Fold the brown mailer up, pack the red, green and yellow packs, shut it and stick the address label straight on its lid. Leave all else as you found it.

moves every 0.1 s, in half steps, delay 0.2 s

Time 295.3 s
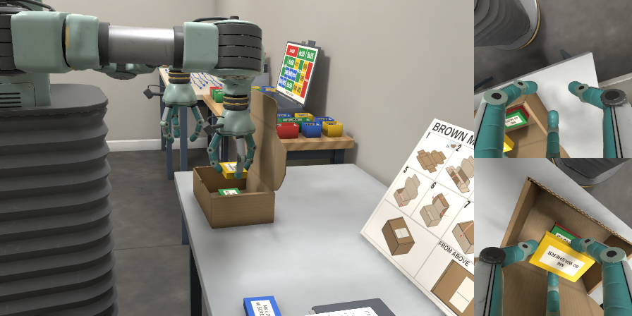C517 R502593527500600500473500596055t500467646i532519646m469518646e500517458 L464585574500600500463500593052t500534646i529483647m470483646e413540620

hold
hold
hold
R499498496
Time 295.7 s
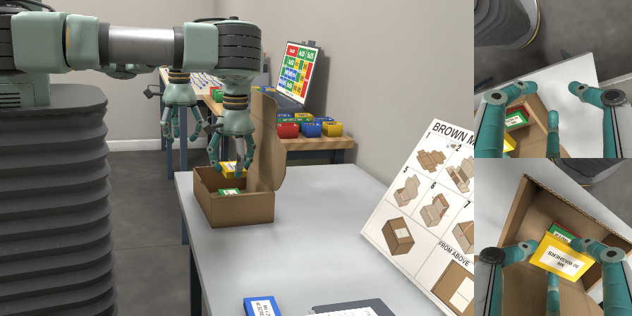C517 R502593527500600500473500596055t500467646i532519646m469518646e500517458 L464585574500600500463500593052t500534646i529483647m470483646e413540620

Rt500505498m513496496
R499500496
R499498496
hold
hold
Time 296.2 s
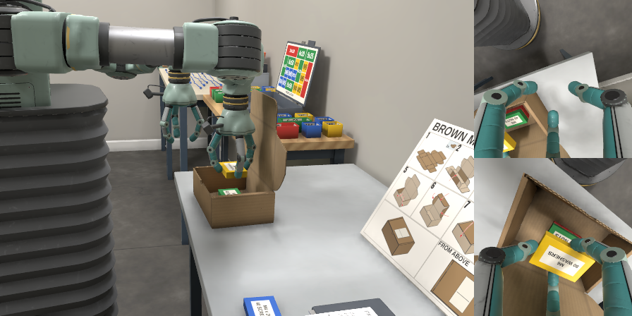C517 R502593527500600500473500596055t500467646i532519646m469519646e500517458 L464585574500600500463500593052t500534646i529483647m470483646e413540620

hold
R496540515
R492576527
R490586528
R492564517
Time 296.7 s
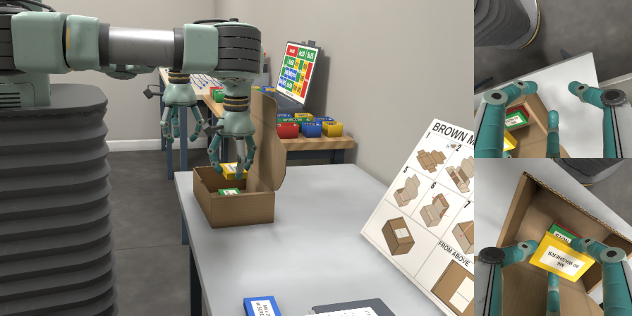C517 R502598528500600500473500596055t500467645i532519646m469519646e499521460 L464585574500600500463500593052t500534646i529483647m470483646e413540620

R497538506
R498526500
hold
R497508496
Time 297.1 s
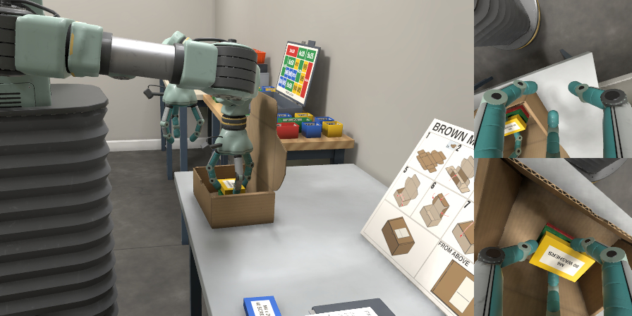C517 R501607531500600500473500596055t500467645i532519646m469519646e498527463 L464585574500600500463500593052t500534646i529483647m470483646e413540620

hold
hold
hold
hold
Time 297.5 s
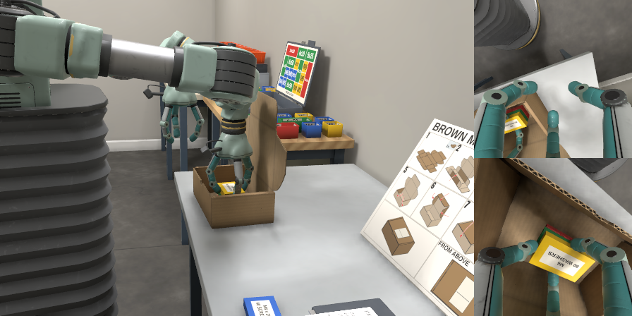C517 R501608531500600500473500596055t500467646i532519647m469519646e498528463 L464585574500600500463500593052t500534646i529483647m470483646e413540620

Rt500502500i493497499m507498499
Rt500499500i499500500m501500500
Rt500498500i501501500m499501500
Rt500497500i502502500m498501500
Rt500496500i503502500m497502500
Rt500491501i507504500m493504500
Rt500490501i507504500m492504500
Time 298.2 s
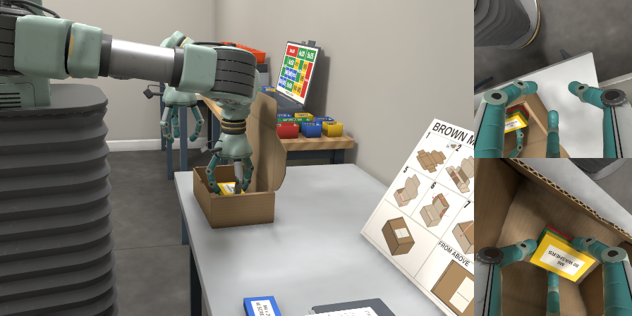C517 R501608531500600500473500596061t500464646i535520647m467520647e498528463 L464585574500600500463500593052t500534646i529483647m470483646e413540620

Rt500491501
Rt500495500
hold
R498478498
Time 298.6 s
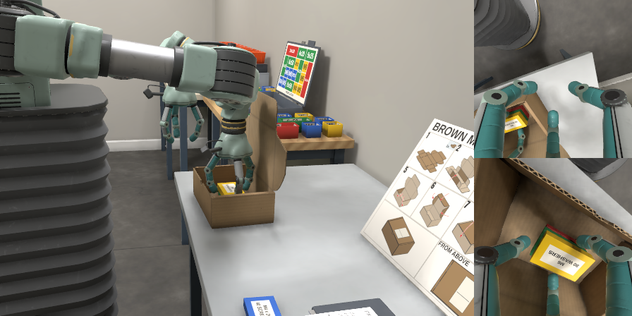C517 R501608531500600500473500596078t500453647i541524647m459524647e498528463 L464585574500600500463500593052t500534646i529483647m470483646e413540620

R494444497
R492416489
R492406473
R499414450
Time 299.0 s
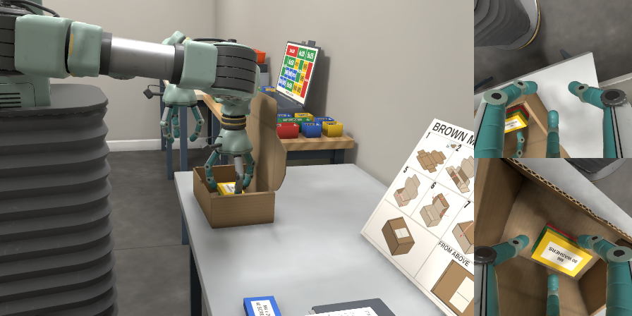C517 R501602530500600500473500596079t500453647i541524647m459524647e498524462 L464585574500600500463500593052t500534646i529483647m470483646e413540620

R504428425
R511448400
R516466379
R520480364
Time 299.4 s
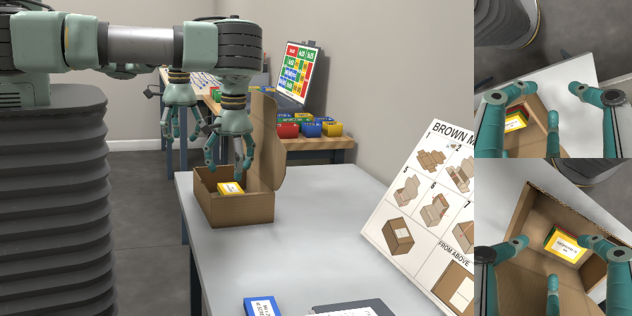C517 R501590521500600500473500596079t500453647i541524647m459524647e501515452 L464585574500600500463500593052t500534646i529483647m470483646e413540620

R523486358
R529490357
R538494360
R547496365
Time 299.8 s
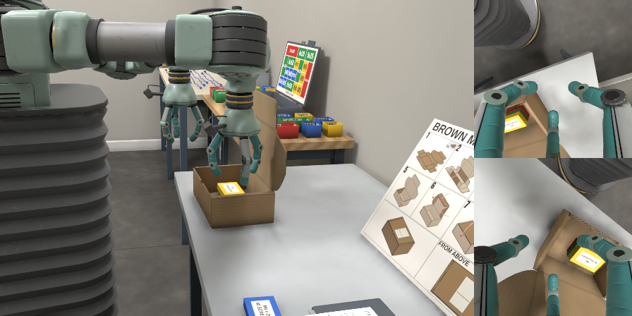C517 R506588500500600501473500596079t500453647i541524647m459524647e500513431 L464585574500600500463500593052t500534646i529483647m470483646e413540620

R553496368
R548498389
R531498427
R513498464
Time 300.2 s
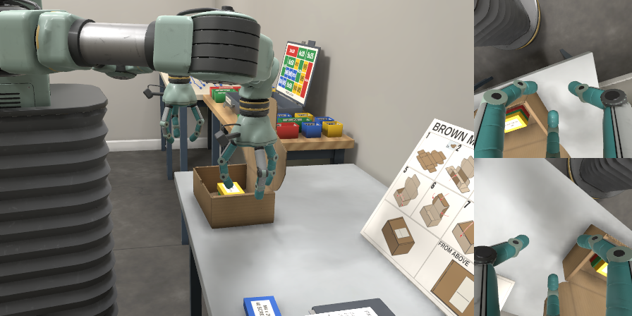C517 R514588479500600501473499596079t500453647i541524647m459524647e496514412 L464585574500600500463500593052t500534646i529483647m470483646e413540620

hold
hold
hold
hold
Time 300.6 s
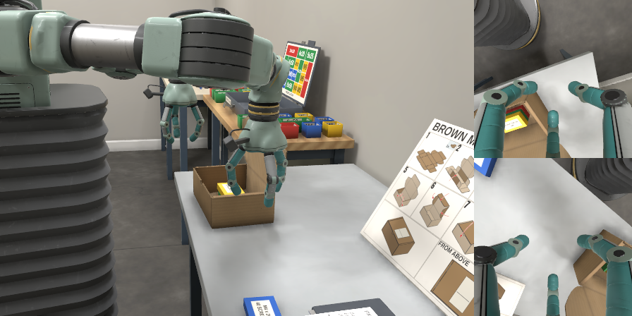C517 R516588475500600500473500596079t500453647i541524647m459524647e494514409 L464585574500600500463500593052t500534646i529483647m470483646e413540620

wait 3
R496496503
hold
hold
R498498500
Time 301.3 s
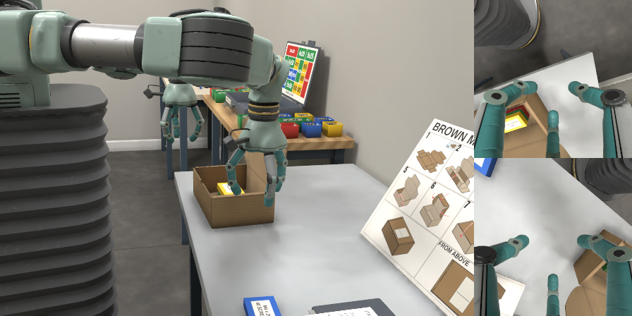C517 R516588475500600500473500596079t500453647i541524647m459524647e494514409 L464585574500600500463500593052t500534646i529483647m470483646e413540620

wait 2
R499498496505488493500t500493500i506503500m494503500 L500500502499514496500t500509500i508496500m493495500
R501496490512474486500 L505504505499528492500t500518500i515492500m485491500
R500496486517464480500m495503500 L509506507499540490500t500519500i517491500m484490500
R502496486519460477500 L511506507499546490500i512493500
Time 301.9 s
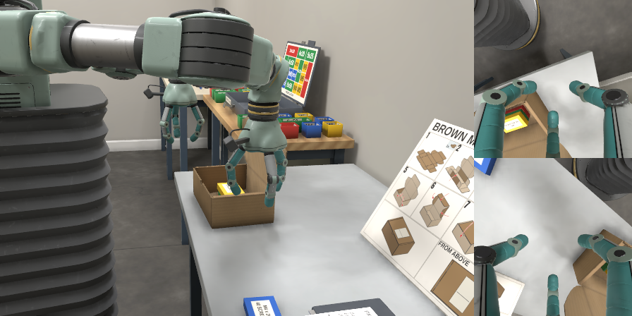C517 R516588475502600502468498595088t500448647i545526647m455526647e494515407 L464585574501600499468501595066t500542647i535480647m465479646e413541620

R502496488519458477500 L513506506498548488500m494497500
R505496489521458477500 L515506506500548488500
R507496491521456477500 L517508506500548488500e490546485
R507496493521458477500 L517508506500546488500
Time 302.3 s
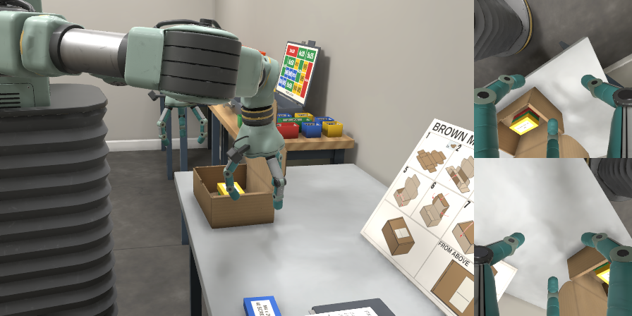C517 R517587473512598515448494585092t500446647i547527647m453527647e489519398 L467587575507600498493503600092t500554646i547473647m454473646e410546620

R509496493521458475500 L517508504498546488500
R509496495521458475500 L519506506498546488500
R510494497521458475500 L521506503498548488500
R510494499519458477500 L523506503498548488500
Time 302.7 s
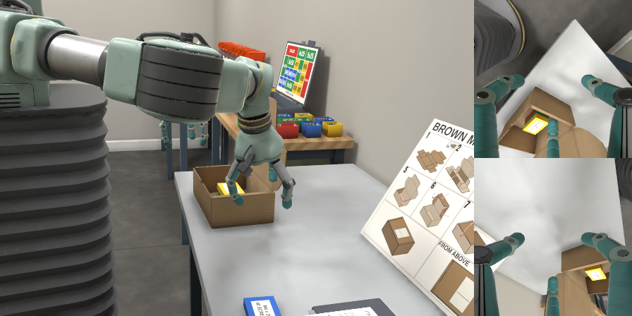C517 R519587472519594530429493570092t500446647i547527647m453527647e483522390 L470588576512599495519503598092t500554646i547473647m453473646e409553617

R512492498519458477500 L522506501498548488500e503542473
R512492500519458475500 L524506501498548488500
R512492502521458475500 L524506499500546488500
R513490504521456475500 L526506497498546488500
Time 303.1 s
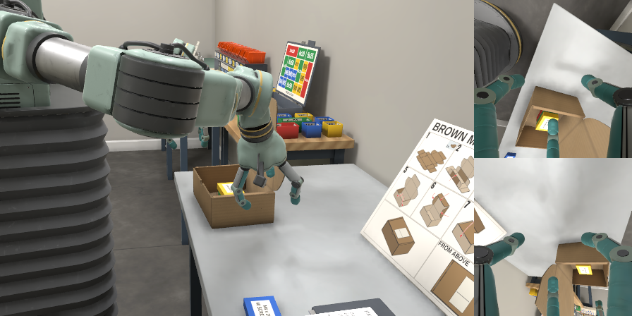C517 R521586473522587544414496551092t500446647i547527647m453527647e478525384 L474589576516598490544502590092t500554646i547473647m453473646e408559614

R513490504521456477500 L526506497498546488500
R513490506521458477500 L528504496498548488500
R511488509521458475500 L527504494500548488500e515532464
R515490510519460475500 L527508490498546488500e517534461
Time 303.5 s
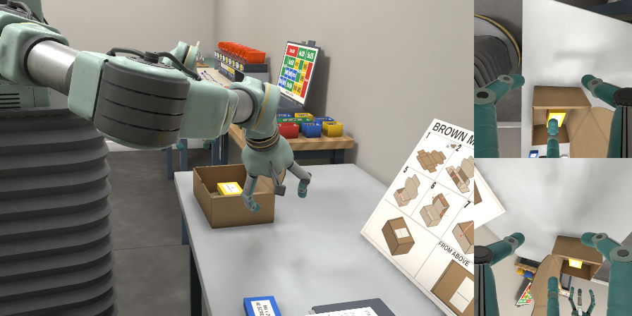C517 R523585474520579558404502529092t500446647i547527647m453527647e475527380 L478591576519597485565499576092t500554646i547473647m453473646e409564610

R537498507514470482500e512514515 L522528483499532492500e514546452
R562510508e529518535 L515552474
R580518514 L507560477500508498500
R588520525 L502554486
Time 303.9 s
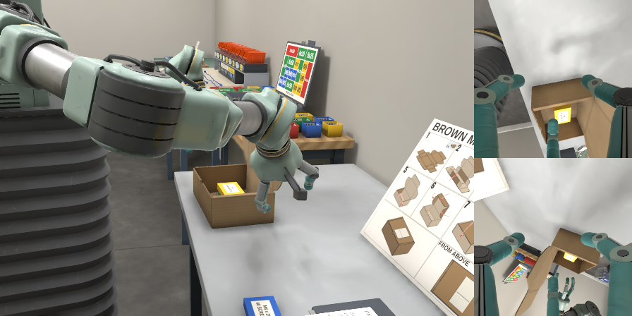C517 R528585475516571568401510513092t500446647i547527647m453527647e475529381 L483594573520596481579496562092t500554646i547473647m453473646e411570604

R582522540 L499544496
R570522555 L498536498
R540520571 L496526501
R513516579 L496524501
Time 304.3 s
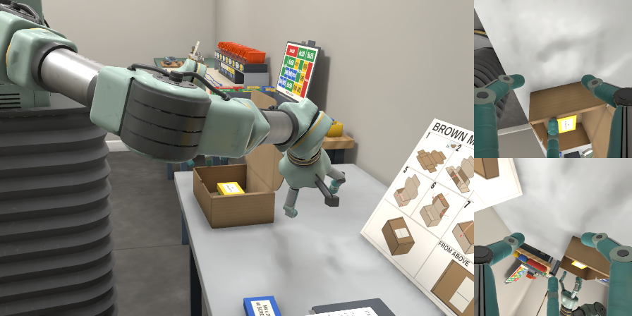C517 R541589480515571569401510511092t500446647i547527647m453527647e483533391 L483601571521596480579496561093t500554646i547473647m452472646e410576599

R496510563 Lm503500502
hold
Lm505501503
hold
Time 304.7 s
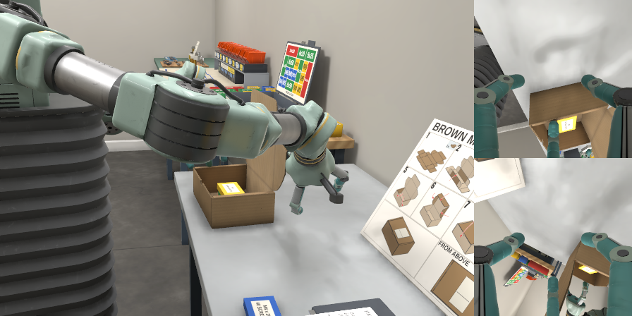C517 R543591491516571569401511511092t500446647i547527647m453527647e487535399 L483602572521595477580497561095t500554646i547473647m450472645e409577598

Lm506501503
Lm506501503
Lm507501503
hold
Lm508501503
R500500500
Lm508502503
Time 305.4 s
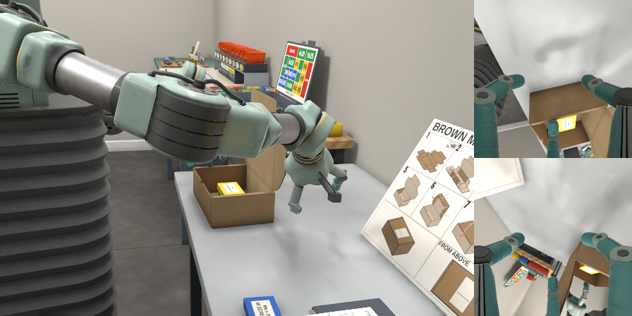C517 R543591491516571569401511512092t500446647i547527647m453527647e487536399 L483602571522595476580497561094t500554646i547473647m451472646e409577598

Lm508502503
Lm509502502
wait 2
R484498500500500502500e499492496 Lm509502502
R469498496
R461496493503500490500 Lm509502502
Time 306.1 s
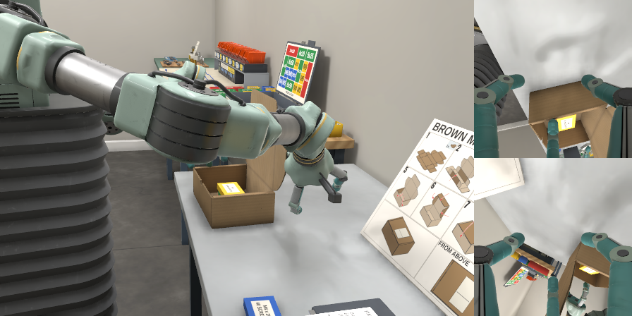C517 R542591491516571569401511512092t500446647i547527647m453527647e487536399 L483602571522595476580497561093t500554646i547473647m452472647e409577598

R458496489505500477500
R458498489509500464500 Lm510503501
R456500490511498458500
R457502494512498456500
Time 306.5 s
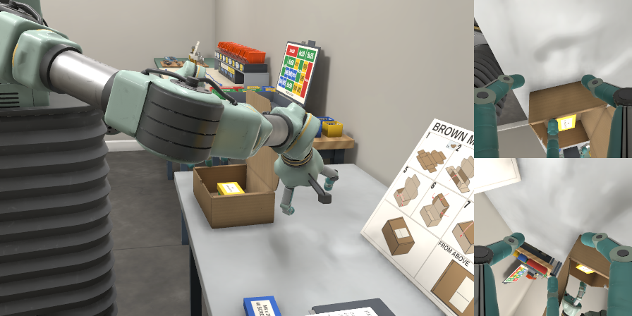C517 R537591489522568570403519512092t500446647i547527647m453526647e483535393 L483602571522595476580497561093t500554646i547473647m452472647e409577598

R455502496513498458500
R454506500511498464500m500502500
R452508504510498470500 Lm510503501
R453508512506498487500m500503500
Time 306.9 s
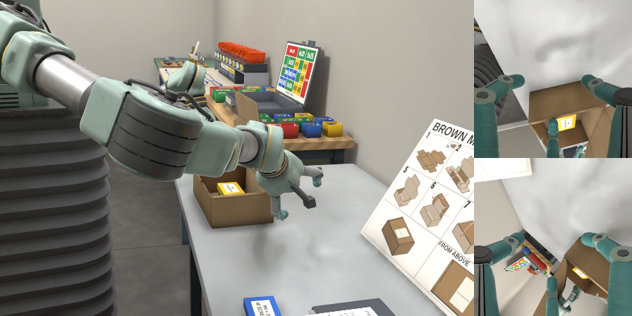C517 R530592488537556575410541514092t500446647i547527647m453525647e476539386 L483602571522595476580497561093t500554646i547473647m452473646e409577598

R454506520502496502500
R460498530501496520500m500504500
R467492537498496531500 Lm510502502
R476482544497496539500
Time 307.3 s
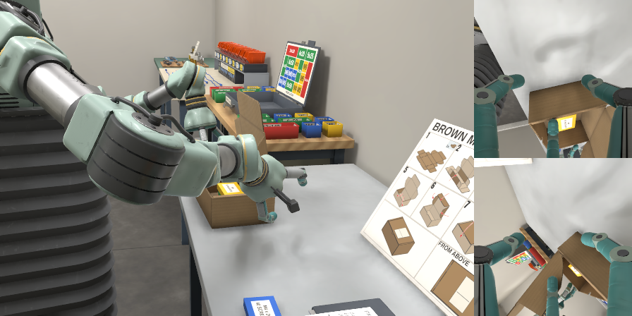C517 R524593490536554576410541514092t500446647i547527647m454527647e474543384 L483602571522595476580497561093t500554646i547473647m453473646e409577598

R482476547497496541500m498502499
R488472550498498543500m496502499
R493472553497498541500 Lm511503502
R500472559499498538500m495502500
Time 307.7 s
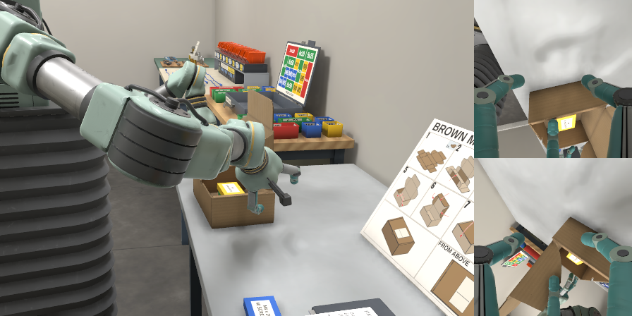C517 R520591497522561576403521512091t500446647i547527647m456528646e480538390 L483602571522595476580497561093t500554646i547473647m452473646e409577598

R504474564499498536500m494501500
R513476565500500530500
R519480564499500524500
R522486556498500514500m494501501
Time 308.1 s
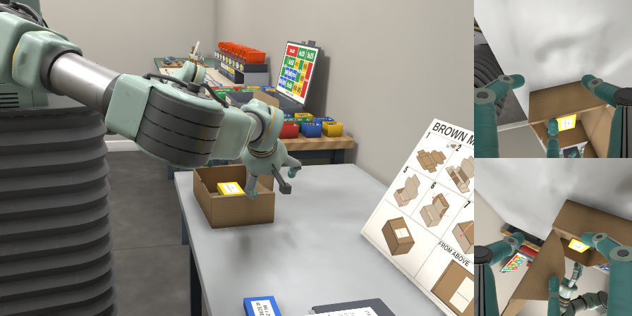C517 R520587506509565576401501511092t500446647i547527647m455528646e486536399 L483602571522595476580497561093t500554646i547473647m453473646e409577598

R522492545m494500501
R525496535
R526498529 Lm512503502
R529500522m498498500e515502534
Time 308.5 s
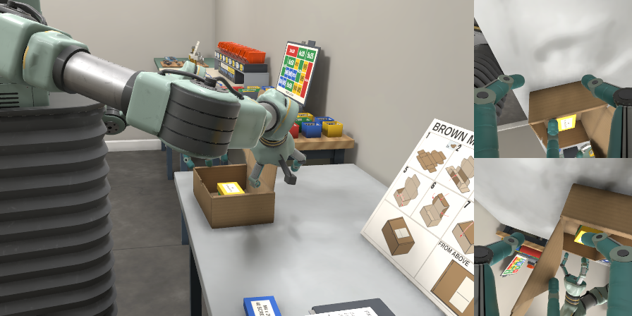C517 R524586514505566575401495511095t500446647i547527647m451529647e491536407 L483602571522595476580497561093t500554646i547473647m452473646e409577598

R533500518m499498500e514500532
R534502516m500497500
R532500514
R524500511m501497500
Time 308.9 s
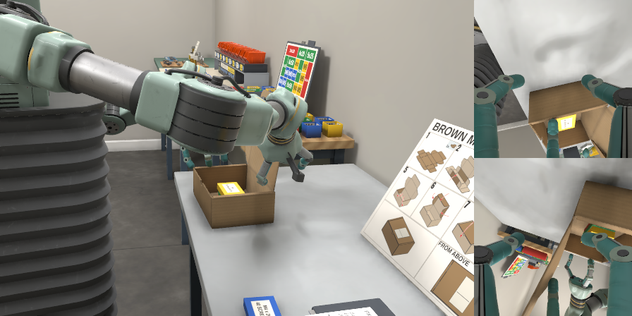C517 R529586517504566575401495510095t500446647i547527647m450529647e493536412 L483602571522595476579497561093t500554646i547473647m452473647e409577598

R509500505
R474498487m501496500
R441496467 Lm513503501
R440494439496502497500m501496499
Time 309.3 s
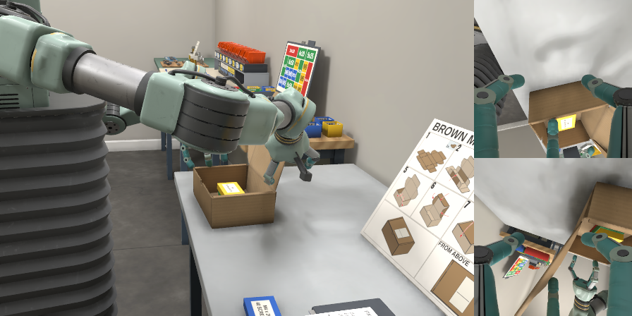C517 R531586518505566575401495510094t500446647i547527647m451528647e493536413 L483602571522595476579497561093t500554646i547473647m452472647e409577598

R457492417495500495500m502497499 Lm513504501
R485490399491500491500
R501490389489500489500m501499500e461472422
R499488385486500486500e457466421
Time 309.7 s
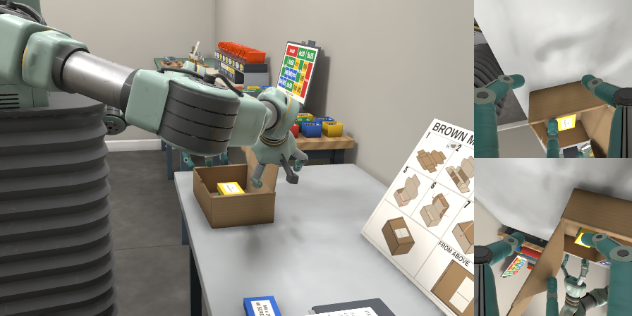C517 R523585506507567574401498511092t500446647i547527647m453525646e488534401 L483602571522595476579497561093t500554646i547473647m453473647e409577598

R489488388486500486500m500502501
R483490418490500487500
hold
Rm500501500
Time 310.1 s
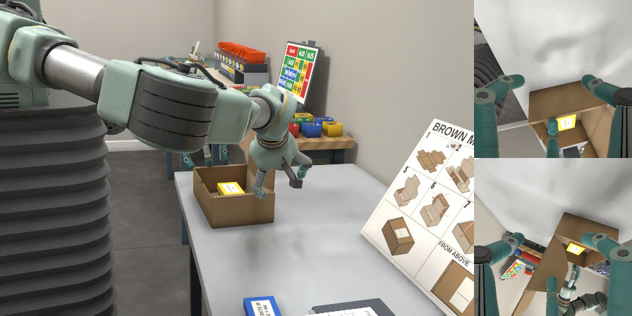C517 R523584489512571569401506511092t500446647i547527647m453526647e481529388 L483602571522595476579497561092t500554646i547473647m453473647e409577598

hold
hold
R484504502486500504500 L496492503
R468510502473500506500 L495464505
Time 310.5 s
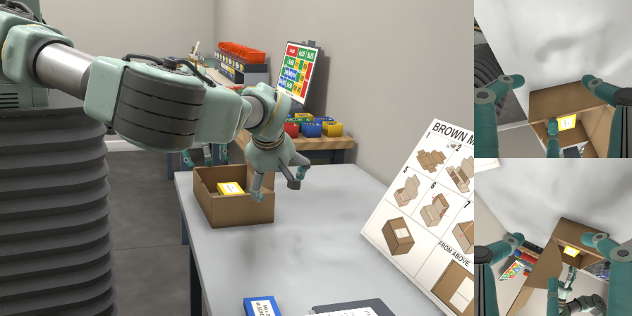C517 R522583487513572568401508511093t500446647i547527647m453527647e480528387 L483602571522595476579497561092t500554646i547473647m453473646e409577598

R456516504463502507500 L491438523
R452516502457502508500 L488420546506498499500e507442552
R448516503457504508500 L500430564492500489500m494498499
R448514503454504506500 L520450576481502476500m490497499
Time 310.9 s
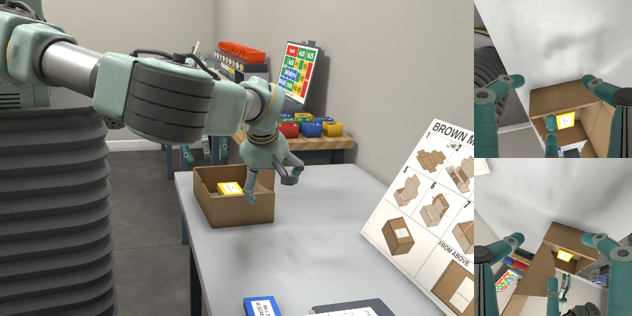C517 R517586486511582556401506511093t500446647i547527647m453527647e483526390 L483595574520596480579496561085t500554646i547473647m464476648e410571604

R448516505454502506500 L539470582469504468500m490497499
R454518506456502506500 L547480583467504464500
R464528515469502506500 L551486584465502462500m497499500
R475536524 L553486580467502462500e518522467
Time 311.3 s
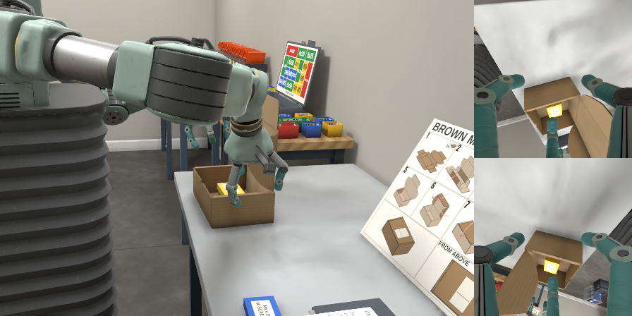C517 R510590486509593535401505511093t500446647i547527647m453527647e489522398 L488589585533589467579493560091t500554646i547473647m455473647e408572604

R482544531 L562490574469502466500m499500500e538508467
R486548530 L573496561476502471500e558490466
R491546523 L588506537483502480500e578472463
R494544513 L596514511e588462460
